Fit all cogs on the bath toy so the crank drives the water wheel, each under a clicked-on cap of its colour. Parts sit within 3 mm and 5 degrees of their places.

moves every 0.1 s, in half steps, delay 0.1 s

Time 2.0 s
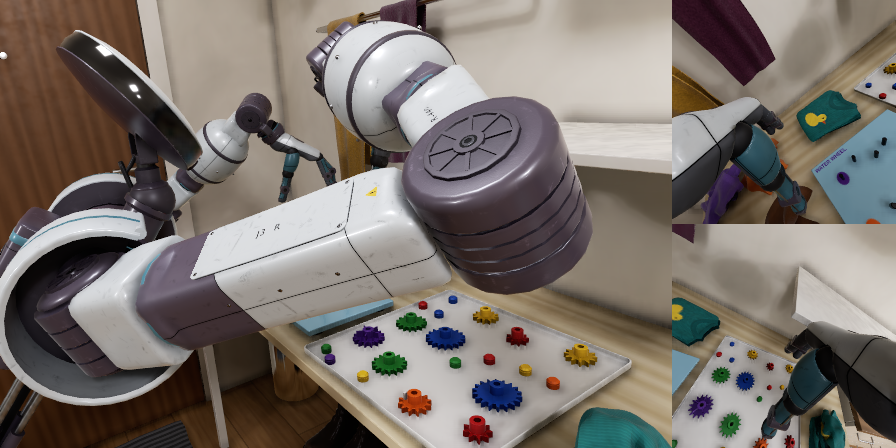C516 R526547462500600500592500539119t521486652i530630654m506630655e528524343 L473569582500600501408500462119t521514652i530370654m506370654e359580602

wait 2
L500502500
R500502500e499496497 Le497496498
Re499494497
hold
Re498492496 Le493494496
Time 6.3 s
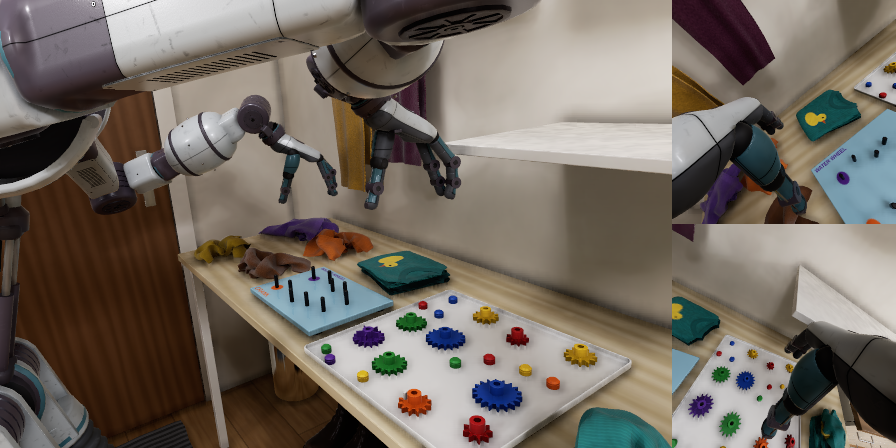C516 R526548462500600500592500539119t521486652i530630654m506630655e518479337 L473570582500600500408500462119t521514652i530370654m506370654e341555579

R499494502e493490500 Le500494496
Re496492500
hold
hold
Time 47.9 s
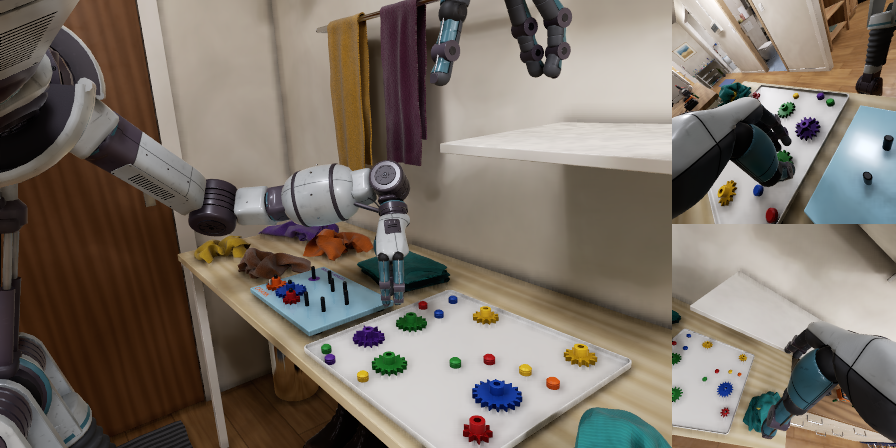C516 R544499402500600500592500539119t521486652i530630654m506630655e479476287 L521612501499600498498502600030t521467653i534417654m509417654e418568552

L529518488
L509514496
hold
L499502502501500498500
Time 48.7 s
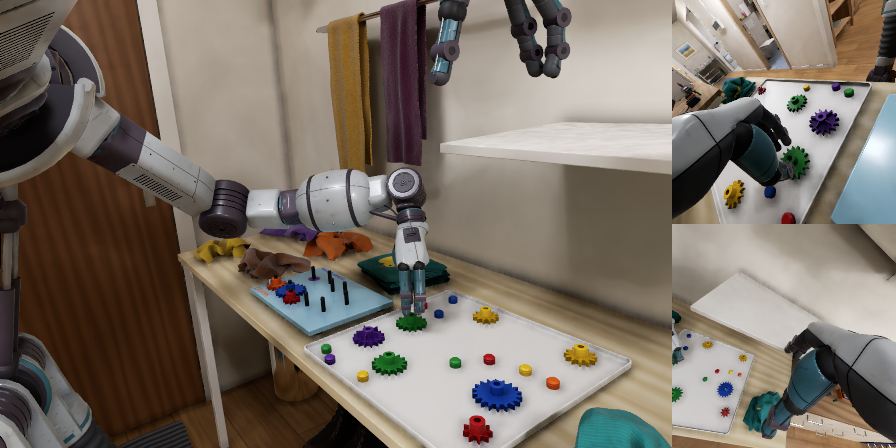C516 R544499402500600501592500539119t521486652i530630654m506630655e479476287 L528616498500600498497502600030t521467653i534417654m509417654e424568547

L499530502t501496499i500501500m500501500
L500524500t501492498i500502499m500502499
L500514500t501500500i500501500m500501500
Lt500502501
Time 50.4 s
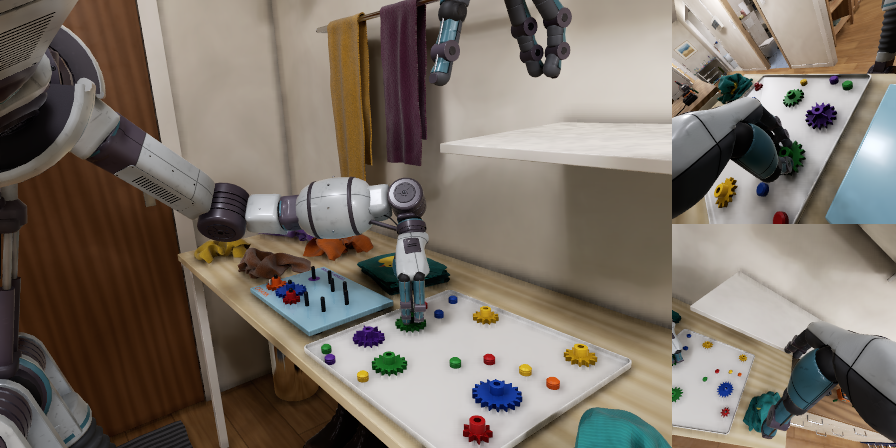C516 R544499402500600501592500539119t521486652i530630654m506630655e479476287 L528622498500600498497502600013t522457652i533423654m509425654e424570546

hold
Lt501491498
hold
hold
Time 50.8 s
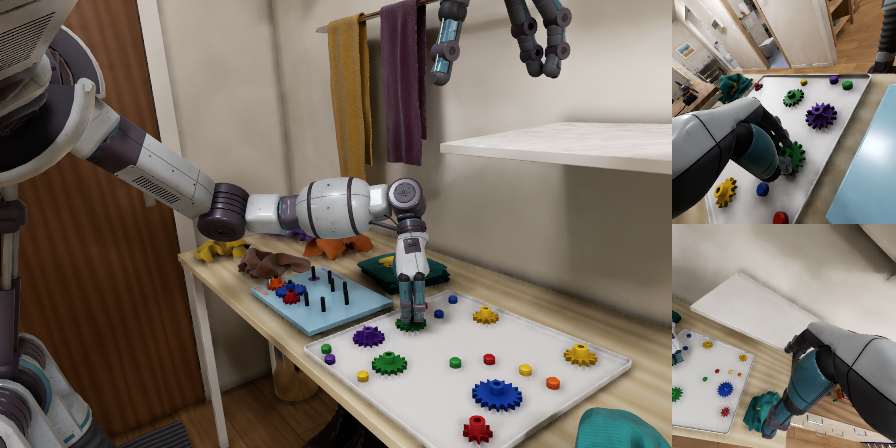C516 R544499402500600501592500539119t521486652i530630654m506630655e479476287 L528622498500600498497502600012t522458653i533424654m509426653e424570546

L498484499
L494466501
L476450511
L453448522500498500500
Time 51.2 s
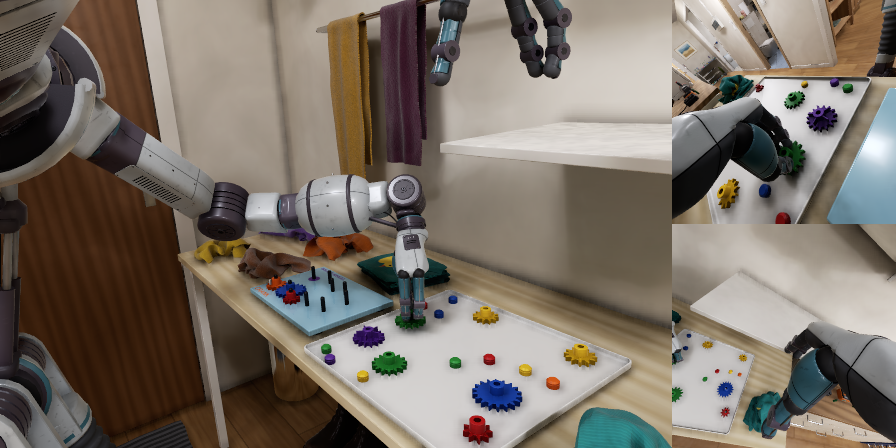C516 R544499402500600501592500539119t521486652i530630654m506630655e479476287 L528619498500600498497502600012t522457653i533424654m509426653e424569547

L425458533500496500500
L408468541499496502500
L397476546499496502500e401496562
L397478546499494502500e397490560
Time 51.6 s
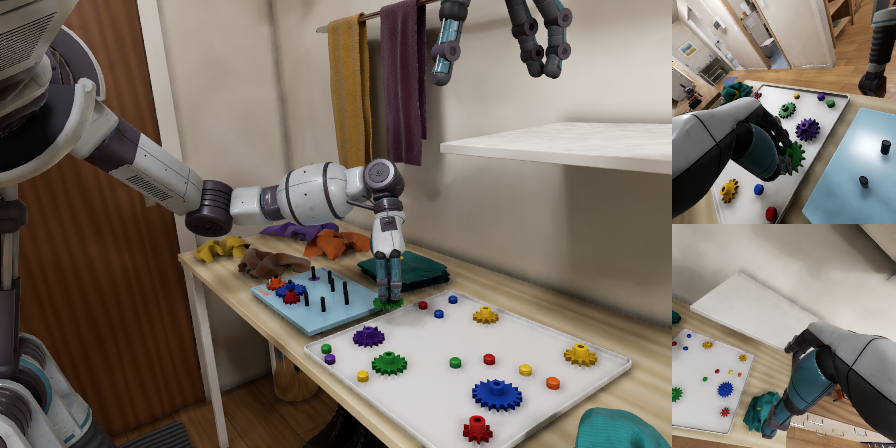C516 R544499402500600501592500539119t521486652i530630654m506630655e479476287 L514610504500600499495501600012t522457653i533424654m509426653e411569556

L397484546499494502500
L395488545499494502500
L395492545499494502500
L397494546499494502500
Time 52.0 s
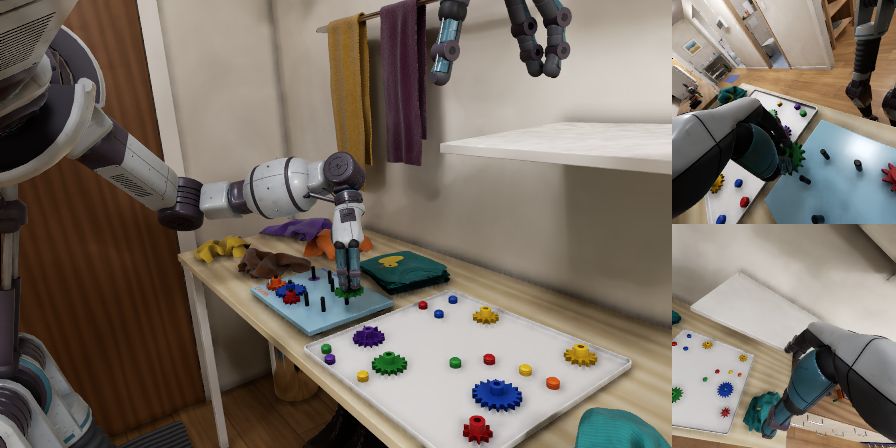C516 R544499402500600501592500539119t521486652i530630654m506630655e479476287 L493606513501600499491501600012t522457653i533424654m509426653e389567568

L408496541
L424500534499498502500
L448504522
L471508512
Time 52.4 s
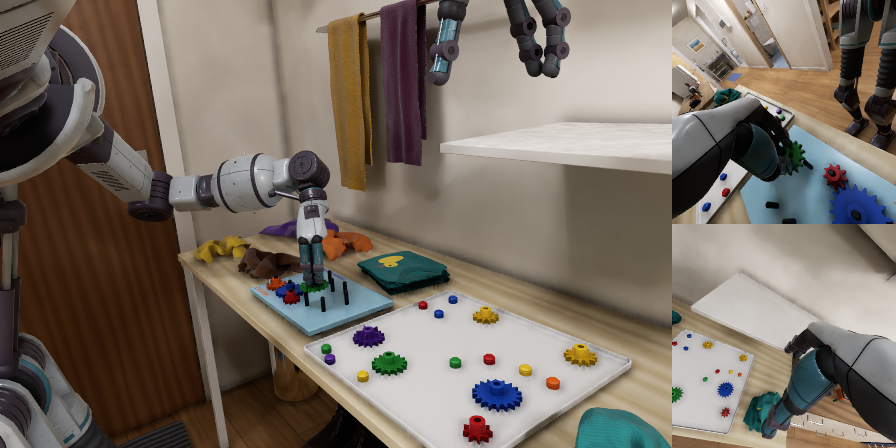C516 R544498402500600501592499539119t521486652i530630654m506630655e479476287 L474605521501600498488502599012t522457653i533424654m509426653e368561575

L490508505
L498504503
hold
hold
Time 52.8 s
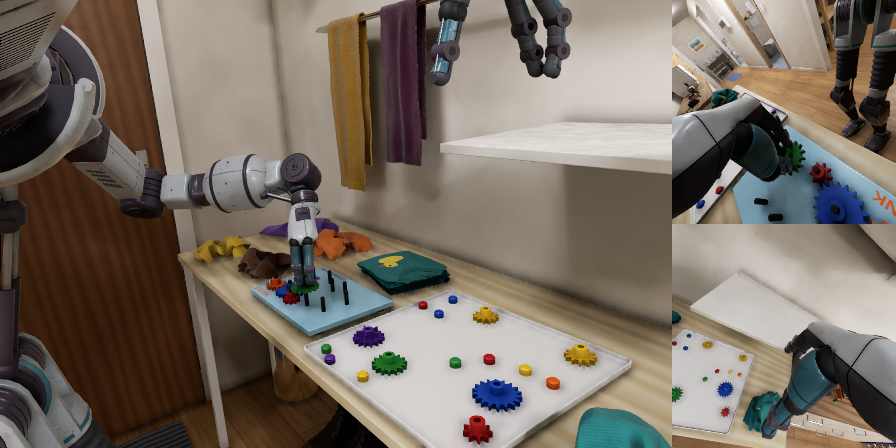C516 R544499402500600501592500539119t521486652i530630654m506630655e479476287 L470606523500600498488502599012t522457653i533424654m509426653e364560576

L500500500500498500500
L499502502500490500500
L498506503500480500500
L500508504500474500500
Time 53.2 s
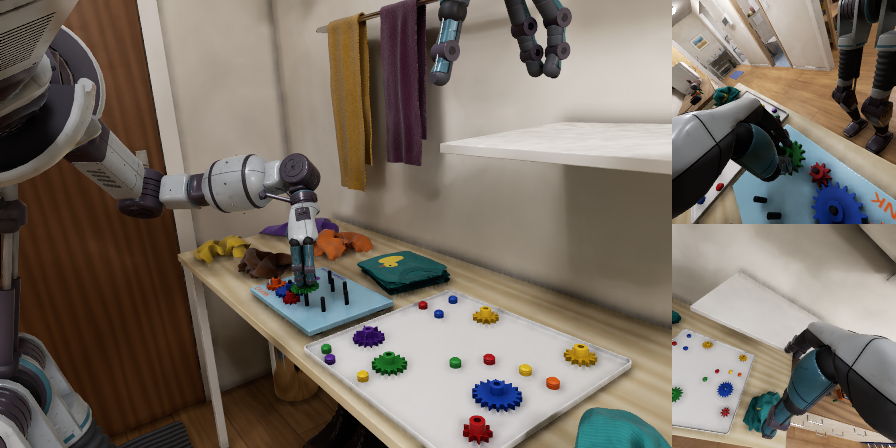C516 R544499402500600501592500539119t521486652i530630654m506630655e479476287 L470607523500600498483502599012t522457653i533424654m509426653e363560576

L500508504500476500500
L499508502500484500500
L500510500
L500512500
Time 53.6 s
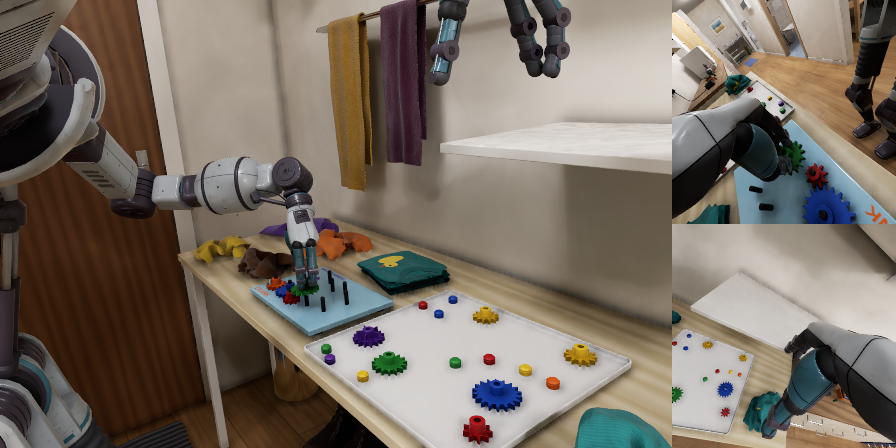C516 R544498402500600501592500539119t521486652i530630654m506630655e479476287 L470608524500600498469502595012t522457653i533424654m509426653e359559577

L500512500
L500510500
L500510500
L500512500
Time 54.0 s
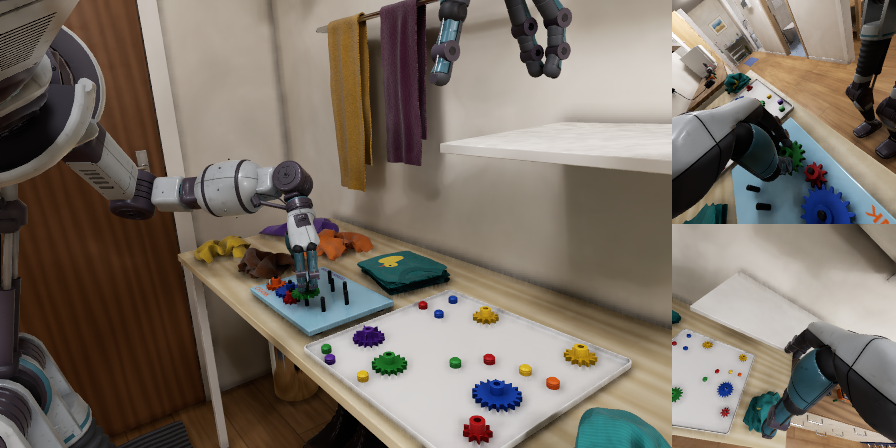C516 R544499402500600501592500539119t521486652i530630654m506630655e479476287 L470611524500600498469502595012t522457653i533424654m509426653e358560576

L500512500
L500510500
L500510500
L500510500
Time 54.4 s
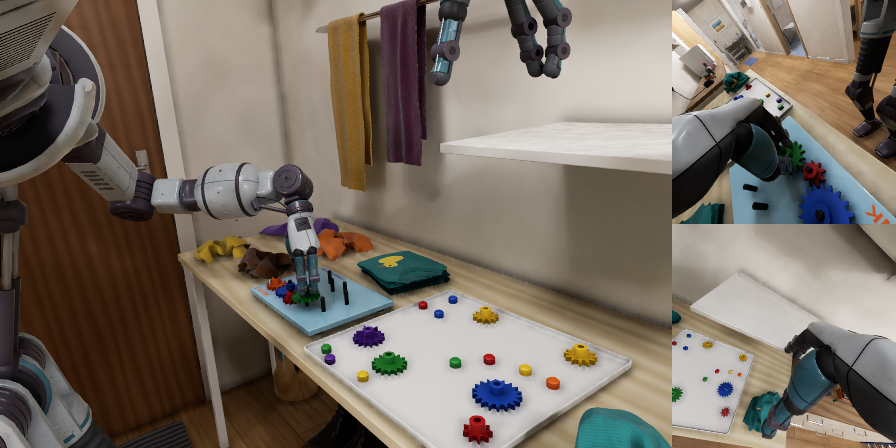C516 R544499402500600501592500539119t521486652i530630654m506630655e479476287 L470613524500600498469502595012t522457653i533424654m509426653e358561575

L500510500t500491497m499503499
L500510500
L500512500
L500512500
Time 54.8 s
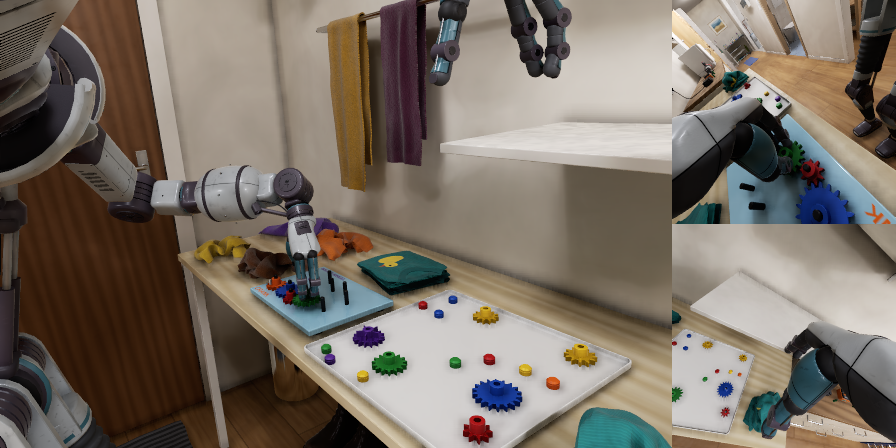C516 R544499402500600501592500539119t521486652i530630654m506630655e479476287 L470615524500600498469502595012t521457652i533424654m508426654e358561575

L500512500
L500510500
L500510500
L500510500
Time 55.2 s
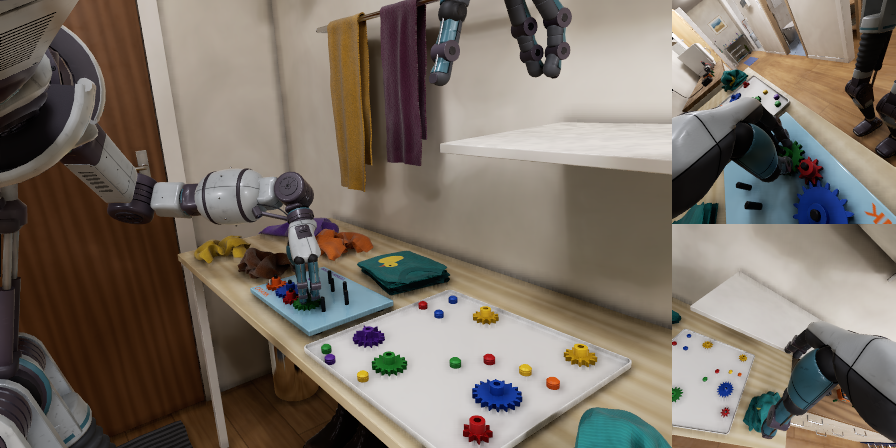C516 R544499402500600501592500539119t521486652i530630654m506630655e479476287 L470617524500600498469502595012t521457652i533424654m508426654e358562574

L500500500
hold
hold
hold
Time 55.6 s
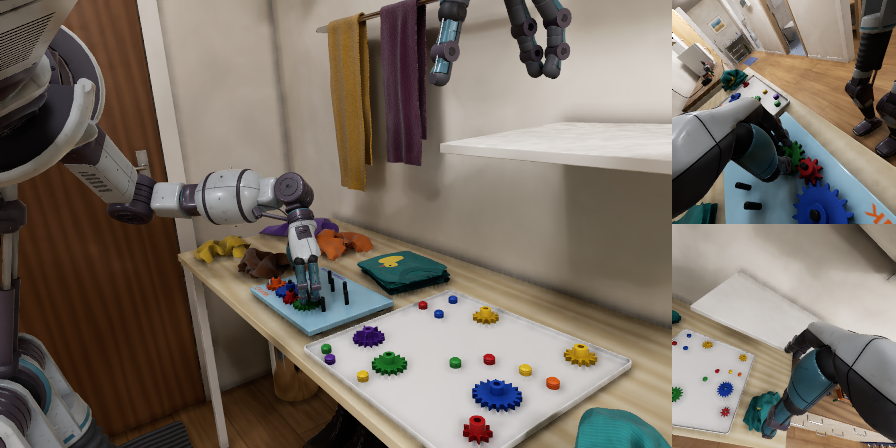C516 R544499402500600501592500539119t521486652i530630654m506630655e479476287 L470618524500600498469502595012t521457652i533424654m508426654e358562574

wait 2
Lt501492498
Lt501496499i500503499m500501500
L498498499t500500499i500499500m500499500
Lt500501500
L500496500m500499500
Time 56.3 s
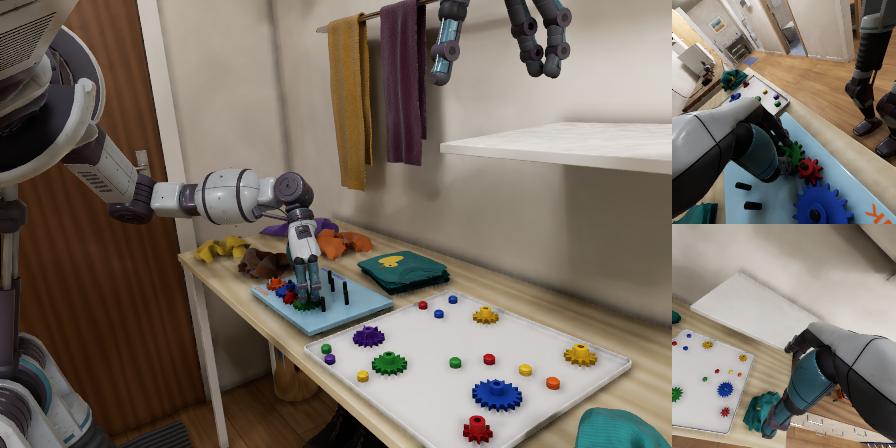C516 R544499402500600501592500539119t521486652i530630654m506630655e479476287 L470617524500600498469502595014t521458652i534423654m508425654e358562574

Lt500501500i500499500m500499500
L500494500t500501500i500498500m500498500
L500482500t500506500i500494500m500494500
L503464499t501507500
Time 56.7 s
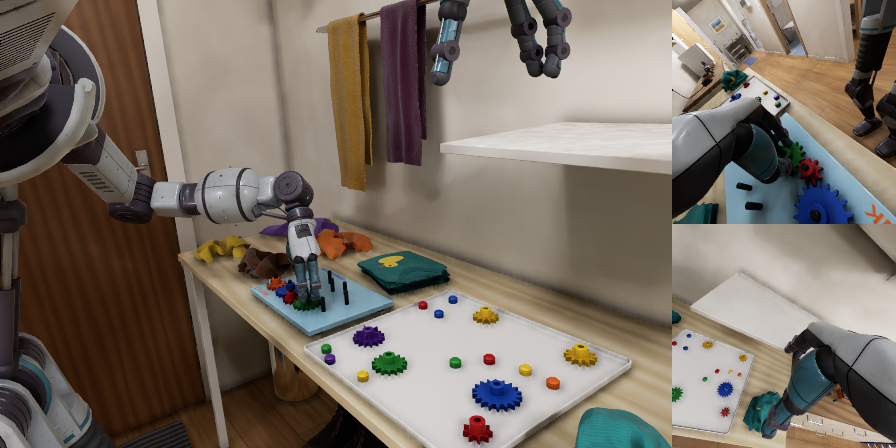C516 R544499402500600501592500539119t521486652i530630654m506630655e479476287 L470616524500600498469502595018t520460652i534421654m508423654e358562574

L519454496m501496500
L540454490t501503501i500500501
L571470481500498500500
L599490475i500501500m500499501
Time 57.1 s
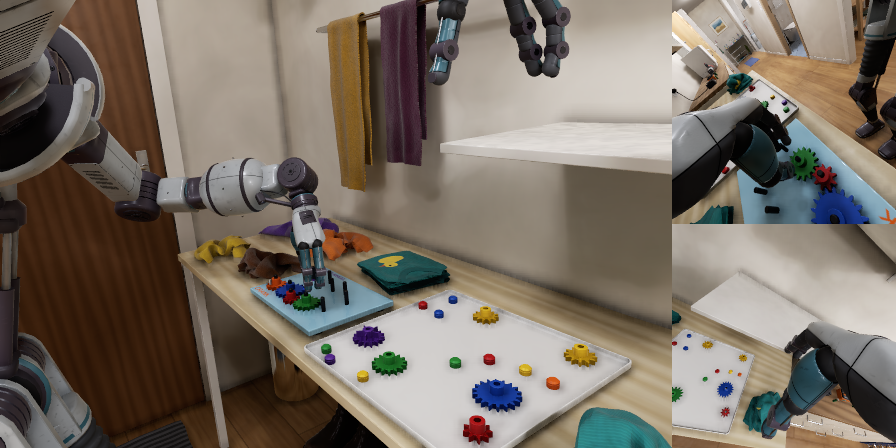C516 R544498402500600500592499539119t521486652i530630654m506630655e479476287 L475608522500600498469502595029t521467653i534417655m509418654e362561575

L614504471500498500500
L618506471
L616508470501496498500
L615508469
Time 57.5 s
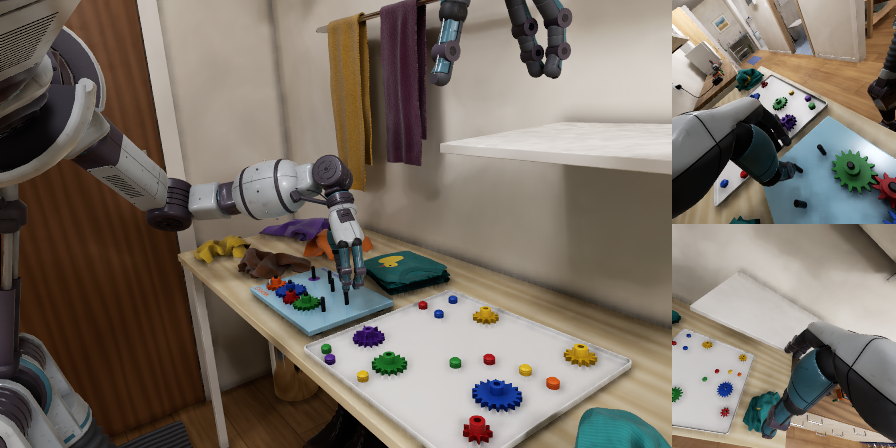C516 R544499402500600500592500539119t521486652i530630654m506630655e479476287 L498608517500600498468502595029t522467653i534417655m509417655e384567569

L615508469501496498500
L616508470499496497500
L615510472499496497500
L615510472501496498500
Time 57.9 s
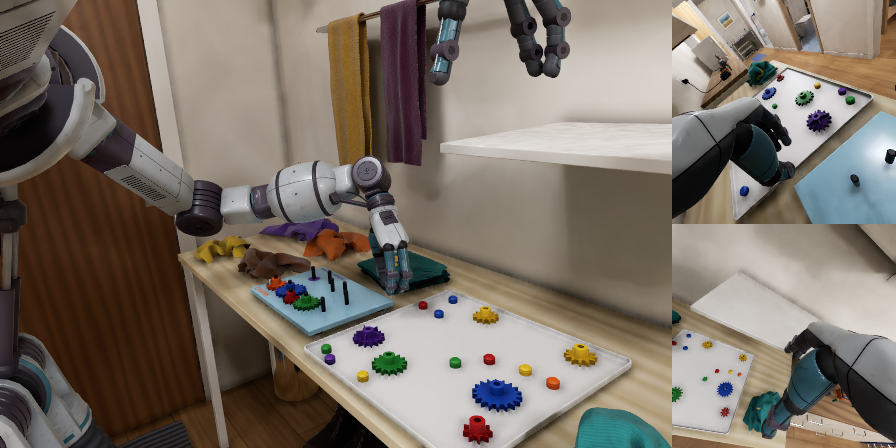C516 R544498402500600500592500539119t521486652i530630654m506630655e479476287 L522610510500600497465502594029t522467653i534417655m509417655e406569559

L615510472501496498500
L616508470502496497500
L615510469502496497500
L614510471
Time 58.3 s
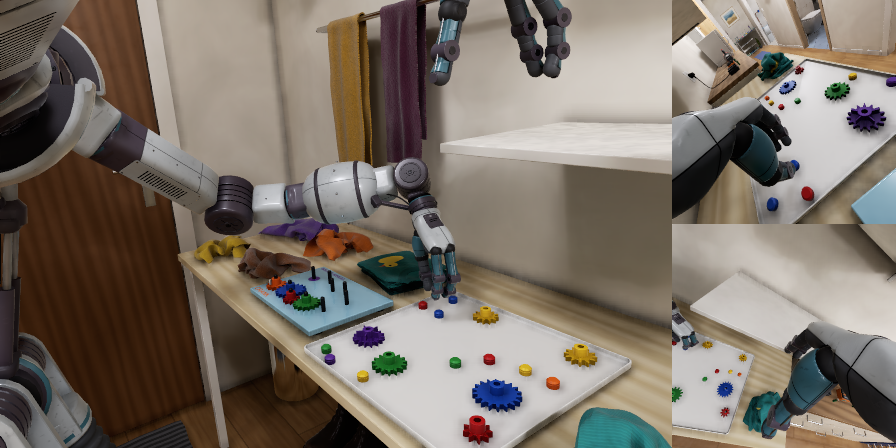C516 R544498402500600500592500539119t521486652i530630654m506630655e479476287 L546612504500600498463502593029t522467653i534417655m509417655e428566547

L602512475501496498500
L587514479
L559518486
L533516493
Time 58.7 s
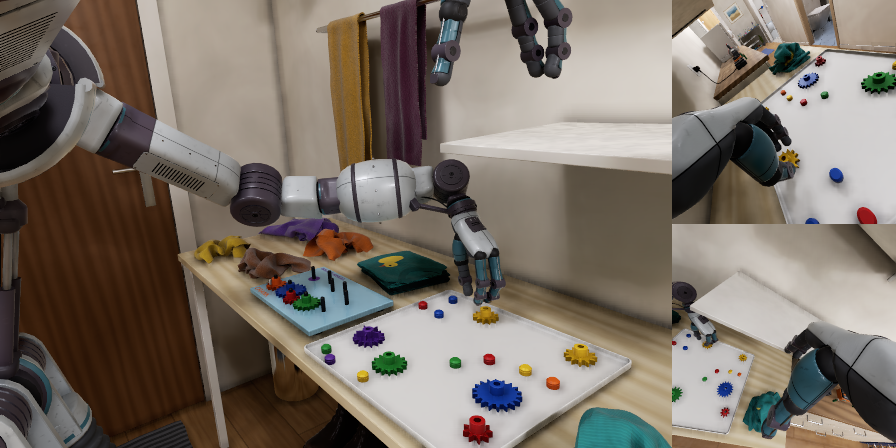C516 R544499402500600500592500539119t521486652i530630654m506630655e479476287 L566614499500600498462502592029t522467653i534417655m509417655e447558533

L512512500
hold
hold
hold
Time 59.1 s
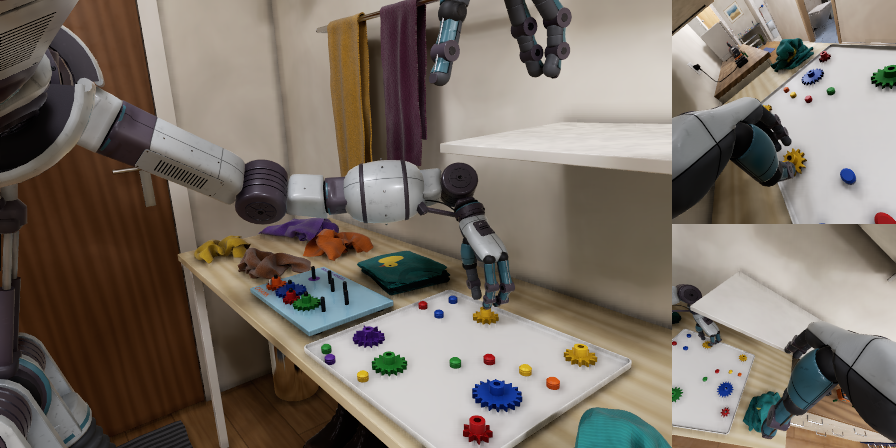C516 R544498402500600500592500539119t521486652i530630654m506630655e479476287 L568616499501600498461502592029t522467653i534417655m509417655e451556529

L501514498
L503526499t500498500i500501500m500502500
L500532500t500496499m500502499
L500526500t500499500m500502500
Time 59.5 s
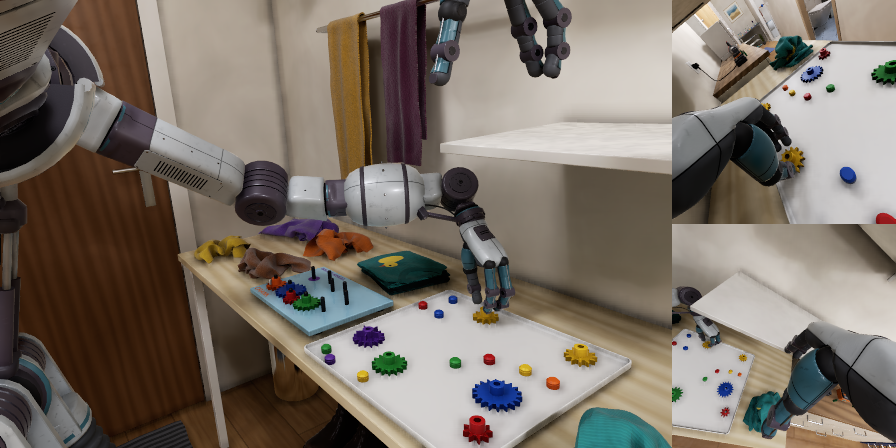C516 R544499402500600500592500539119t521486652i530630654m506630655e479476287 L569619499501600498461502592028t522466653i534418655m509418655e452556528

L500514500i500501500
hold
hold
Lt500497500i500503500m500504500
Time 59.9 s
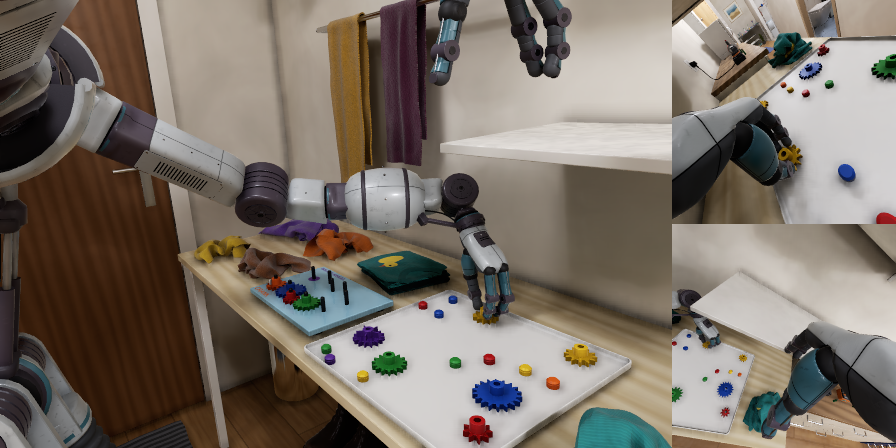C516 R544498402500600501592500539119t521486652i530630654m506630655e479476287 L569622499501600498461502592026t521465653i534419655m509419655e452557527

Lt500495500i500505500m500506500
Lt500495500i500505500m500506500
Lt500495500i500505500m500504500
Lt500498499i500501500m500502499
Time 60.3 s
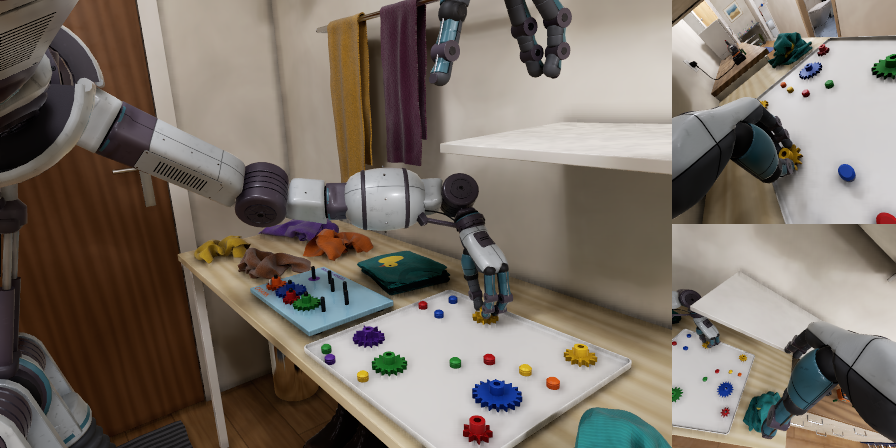C516 R544499402500600501592500539119t521486652i530630654m506630655e479476287 L569622499501600498461502592016t522461654i534424655m509425655e452557527

Lt500494498i499502499m500503498
Lt501490497i499504499m500505498
Lt501490497i499505498m500504498
Lt500490497m500505498
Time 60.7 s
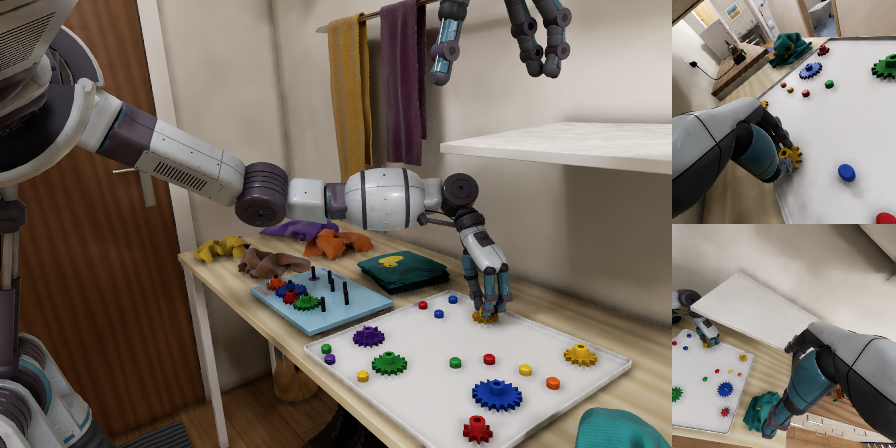C516 R544499402500600501592500539119t521486652i530630654m506630655e479476287 L569622499501600498461502592013t522459653i533425655m509426654e452557527

Li499505498
hold
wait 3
L499484502
L494466501
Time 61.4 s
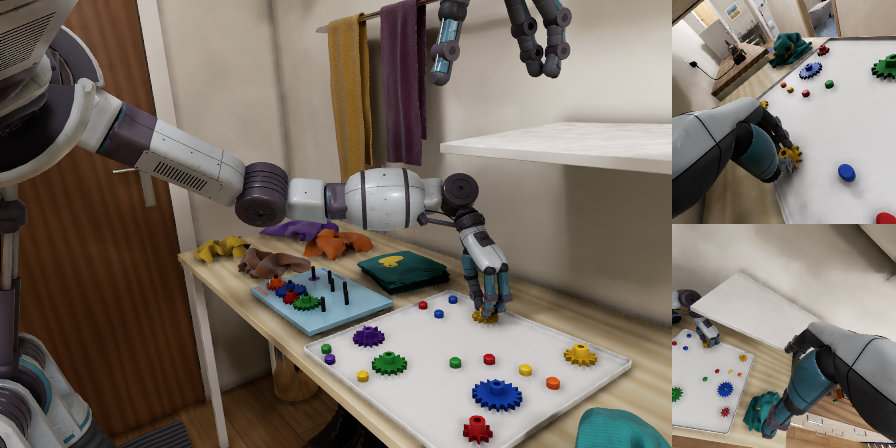C516 R544499402500600501592500539119t521486652i530630654m506630655e479476287 L569622499501600498461502592012t522458652i533425654m509426654e452557527

L472452506
L444454509500498500500e441524559
L414466516500494500500e412540574
L394478520498492499500e395546575
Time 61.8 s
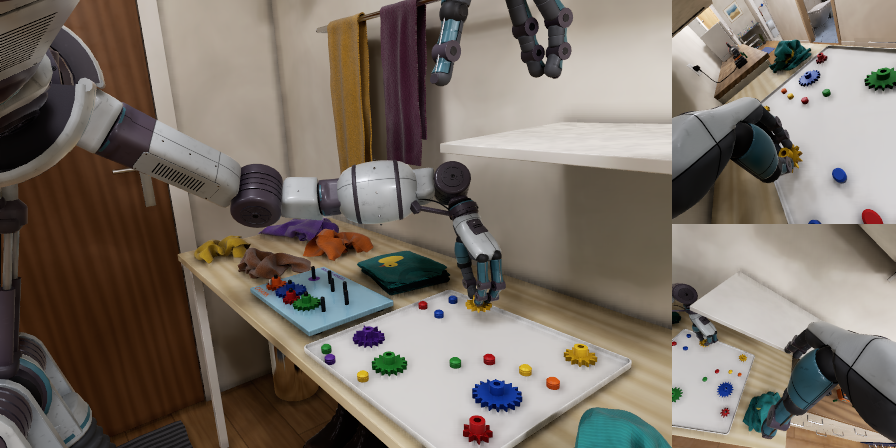C516 R544499401500600501592500539119t521486652i530630654m506630655e479476287 L563614500501600499461502592012t522458652i533425654m509426654e446559534

L383488520497492501500e387546570
L383490520497492501500
L384492518499492502500
L386492519499490502500
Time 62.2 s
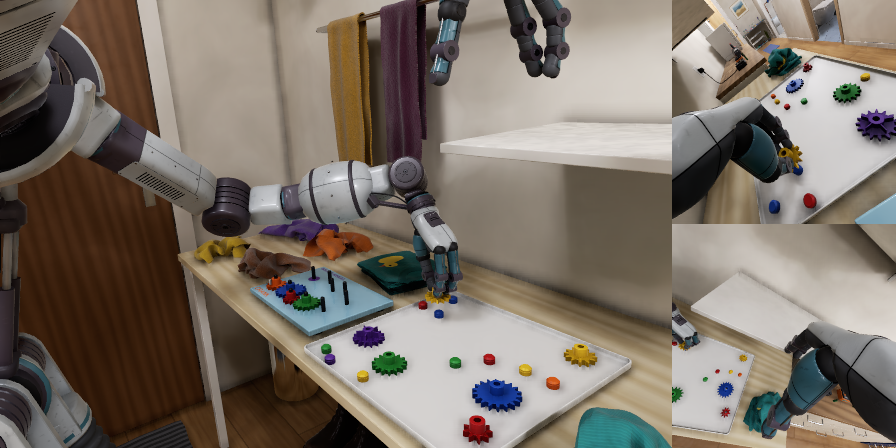C516 R544499402500600501592500539119t521486652i530630654m506630655e479476287 L541610504502600499455502590012t522458652i533425654m509426654e423568549

L384492518498490503500
L383492520498490503500
L382492522499490502500
L384490521499490502500
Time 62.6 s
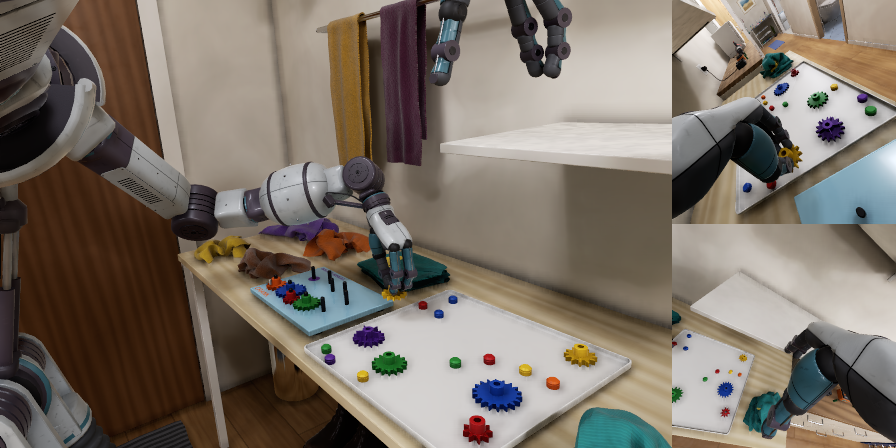C516 R544499402500600501592500539119t521486652i530630654m506630655e479476287 L517608507502600499449502586012t522458652i533425654m509426654e400572559

L383490520499492502500
L386490519499492502500
L397496517499494502500
L415498514499496502500
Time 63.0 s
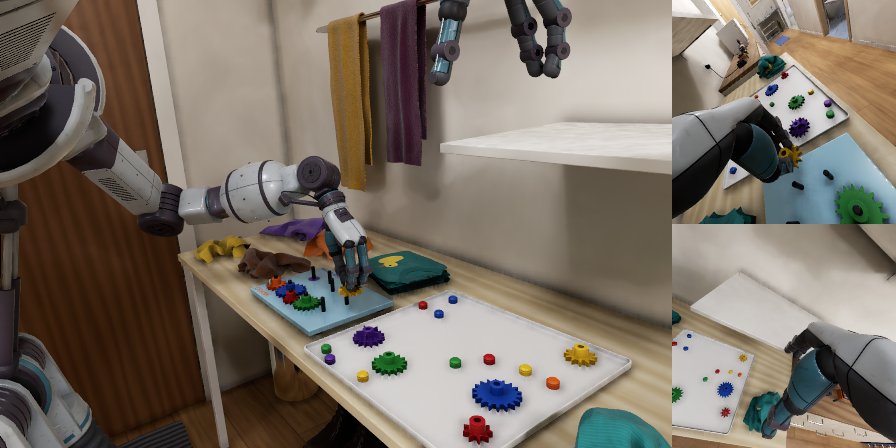C516 R544499402500600501592500539119t521486652i530630654m506630655e479476287 L494606511503600499444502583012t522458652i533425654m509426654e376569568

L441504510499498502500
L465508506499498502500
L486506503
L497502501
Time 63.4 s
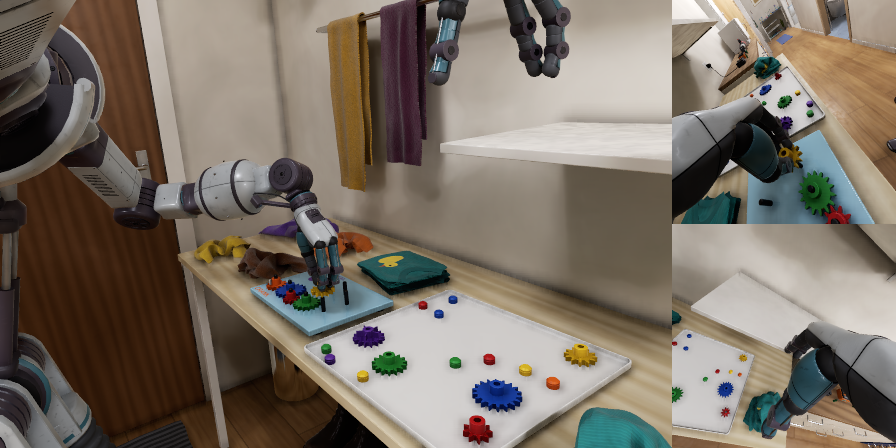C516 R544498402500600501592499539119t521486652i530630654m506630655e479476287 L480606514502600499442503581012t522458652i533425654m509426654e362565572

hold
hold
L500500500500502500500
L502502501500510500500
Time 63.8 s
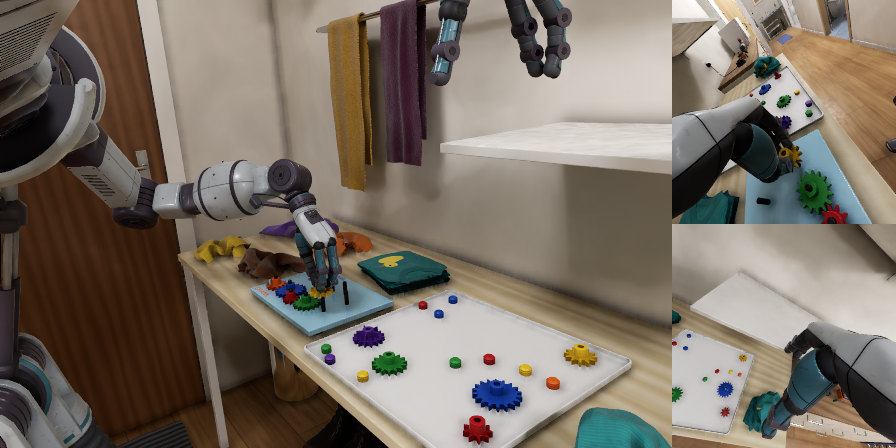C516 R544499402500600501592500539119t521486652i530630654m506630655e479476287 L480606514502600498442502581012t522458652i533425654m509426654e361565572

L502506501500520500500
L503508502500526500500
L503510502499526502500
L502508501499516502500
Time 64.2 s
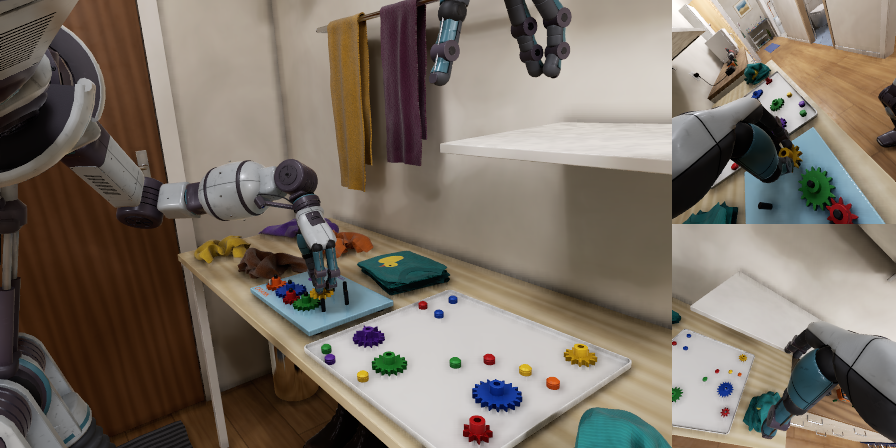C516 R544499402500600500592500539119t521486652i530630654m506630655e479476287 L480607514502600498454503589012t522458652i533425654m509426654e364565572

L500510500
L500512500
L500512500
L499512502t499491498
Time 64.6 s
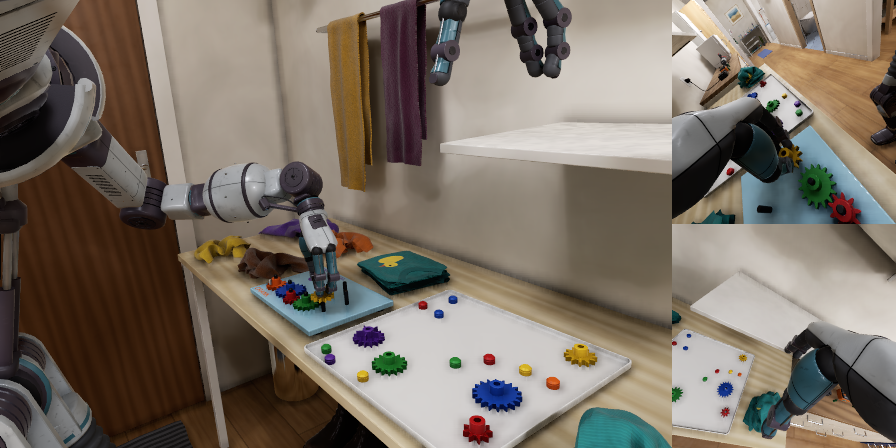C516 R544498402500600500592500539119t521486652i530630654m506630655e479476287 L480610514501600498458503591012t522458652i533425654m509426654e366566572

L499512502
L500514500
L500512500
L500512500
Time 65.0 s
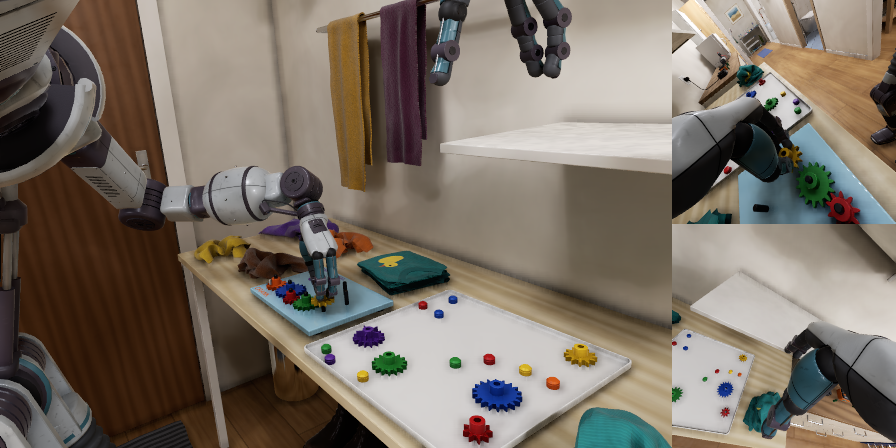C516 R544499402500600501592500539119t521486652i530630654m506630655e479476287 L480612514501600498458503591012t521458653i533425654m509426654e366566571

L500512500
L500512500
L500512500
L500512500501500498500
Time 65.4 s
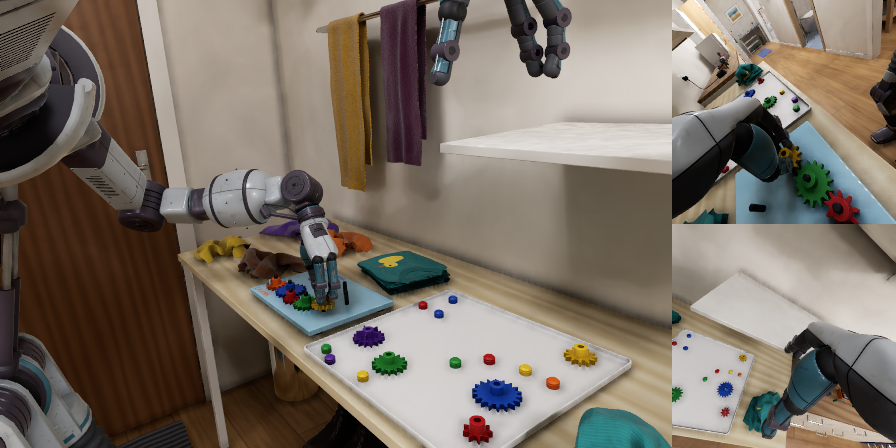C516 R544499402500600501592500539119t521486652i530630654m506630655e479476287 L480615514501600498458503591012t521458653i533425654m509426654e365567571

L500512500
L500512500
L500512500
L500512500
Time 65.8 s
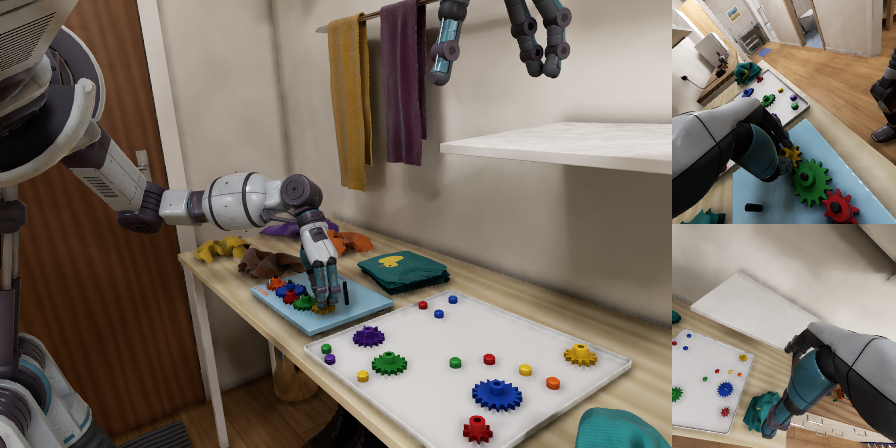C516 R544498402500600501592500539119t521486652i530630654m506630655e479476287 L480617514502600498458502591012t521458653i533425654m509426654e365568570

L500510500
L500500500
hold
hold
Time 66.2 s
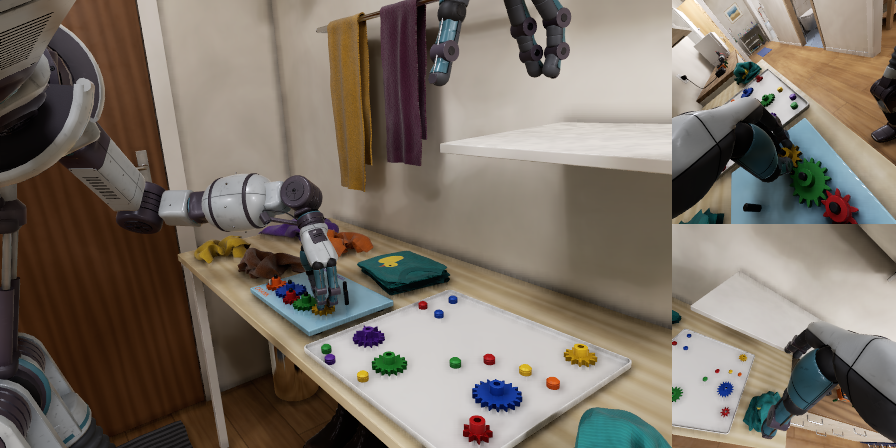C516 R544499402500600500592500539119t521486652i530630654m506630655e479476287 L480617514502600498458502591012t521458653i533425654m509426654e365568570

hold
hold
hold
L500500500t501494498i500503499m500503499
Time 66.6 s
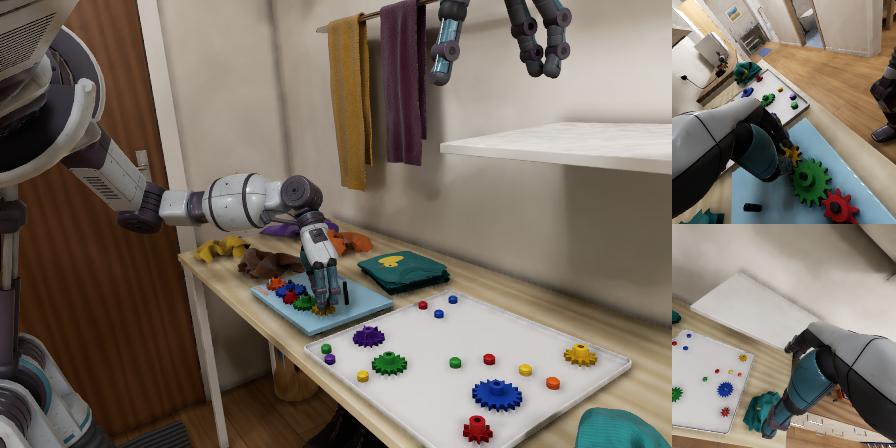C516 R544498402500600501592500539119t521486652i530630654m506630655e479476287 L480618514502600498458502591012t521458653i533425654m509426654e365568570

L500498500t500498500i500501500m500501500
Lt500501500i500499500m500499500
L500496500
Lt500501500i500499500m500499500
L500494500i500499500m500499500
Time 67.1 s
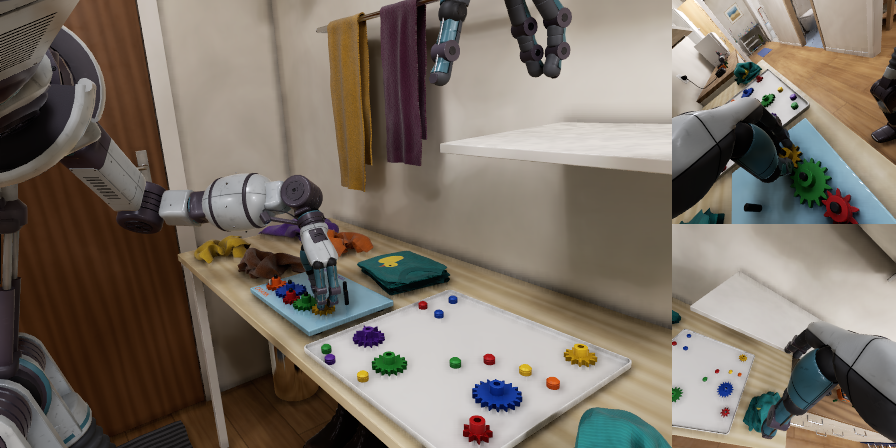C516 R544499402500600501592500539119t521486652i530630654m506630655e479476287 L480617514502600498458502591015t521460653i534424654m509425654e365568570

L500482500t500503500i500496500m500496500
L501466498t500507500i500492500m500491500
L513454487i500494500m500493500
L526454471
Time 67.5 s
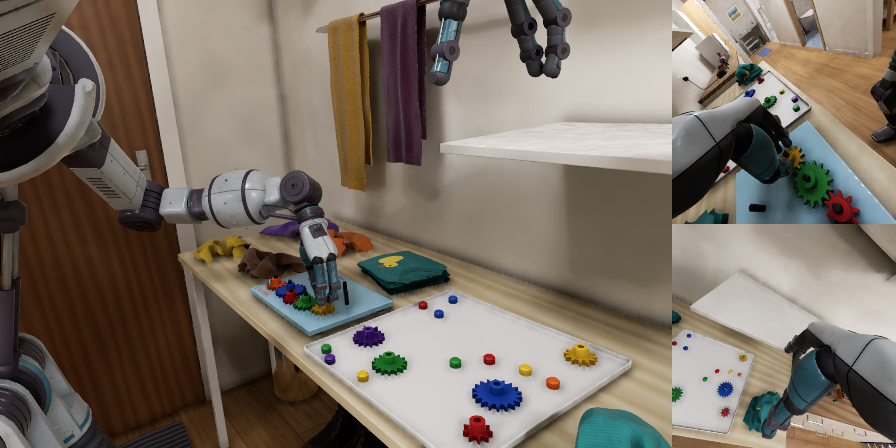C516 R544498402500600501592500539119t521486652i530630654m506630655e479476287 L480613514502600498458502591023t521464653i534420654m509420654e365567571

L547470445
L566488423499502502500t501500500
L576502411
L580506409
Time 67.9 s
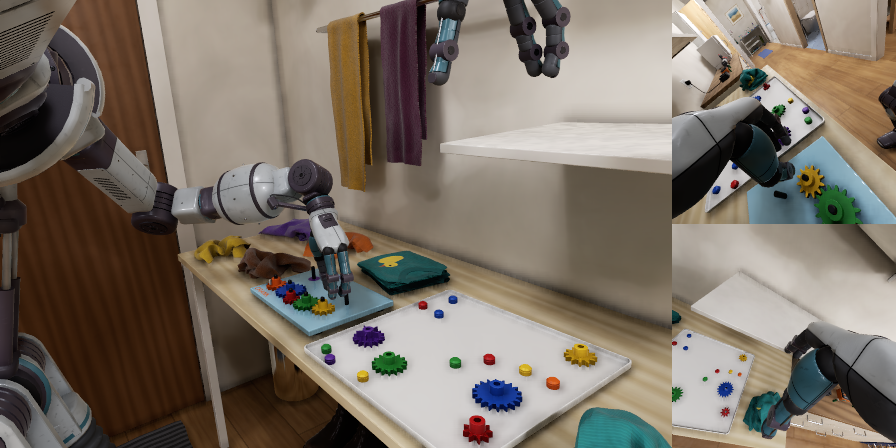C516 R544498402500600500592500539119t521486652i530630654m506630655e479476287 L489607504501600498458503591031t521467653i534416654m509417654e377570567

L579508410
L576506411501502498500
L576506411
L577508409
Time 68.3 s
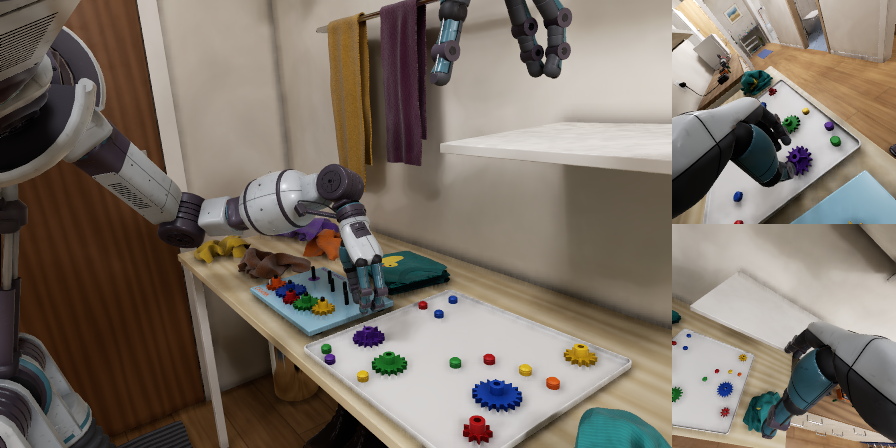C516 R544498402500600500592500539119t521486652i530630654m506630655e479476287 L505609486501600498459502591030t521467653i534416654m509416654e397576556

L579508410500500500500
L579508410500502500500
L579506410
L576508411
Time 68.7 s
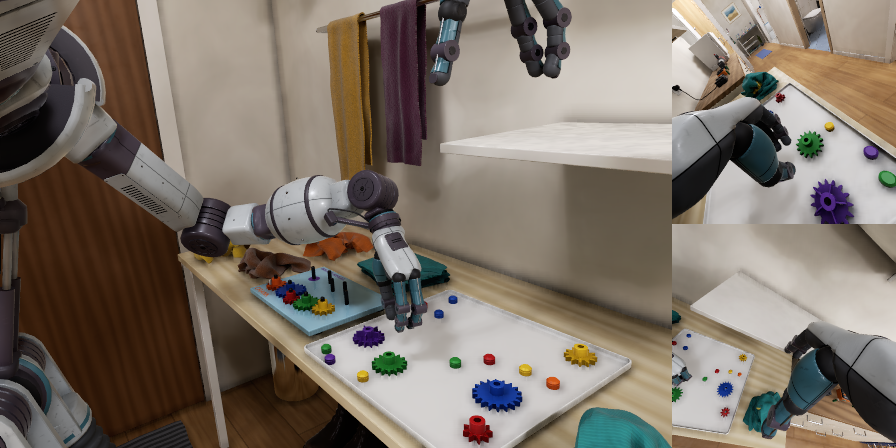C516 R544498402500600500592500539119t521486652i530630654m506630655e479476287 L521610467500600498460502592030t521467653i534416654m509416654e416578542

L576508411
L576508411499502497500
L578508412
L577508414
